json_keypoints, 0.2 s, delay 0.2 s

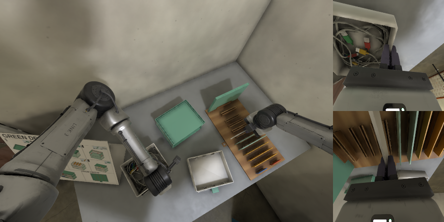R 547 -296 110, 1 0 -100, -72 -69 -1, 3. L 208 44 97, 0 -1 -100, -61 -79 0, 3. Base. Head 17 66. Camera 217 18 816, 39 12 -91, 30 -95 0
{"right": {"points": [546.6, -296.9, 230.4, 555.6, -288.4, 110.5, 539.0, -304.5, 110.4]}, "left": {"points": [207.4, 44.3, 217.2, 200.8, 34.7, 97.2, 214.7, 52.5, 97.2]}, "base": [0.0, 0.0, 0.000], "head": [0.302, 1.149]}

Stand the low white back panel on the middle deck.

{"right": {"points": [514.6, -220.8, 273.1, 521.0, -213.7, 153.0, 506.9, -228.4, 153.1]}, "left": {"points": [207.2, 43.8, 217.9, 201.5, 35.8, 97.8, 214.0, 51.9, 97.9]}, "base": [0.1, 0.0, 0.001]}
